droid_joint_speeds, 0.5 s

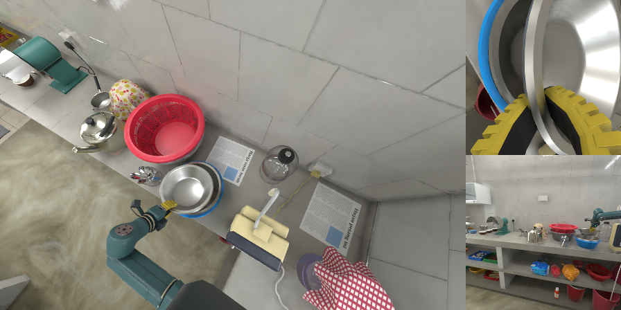R joints -95 -40 61 60 -32 -86 13, 153 274 224, 54 -2 -84, 84 -6 54, 2. Torso joints 667. Base. Camera 248 28 939, 31 18 -93, 50 -87 0

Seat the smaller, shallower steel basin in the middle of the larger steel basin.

[0.00, 0.00, 0.00, 0.00, 0.00, 0.00, 0.00, 1.00, 0.000, 0.000, 0.000, 0.000]
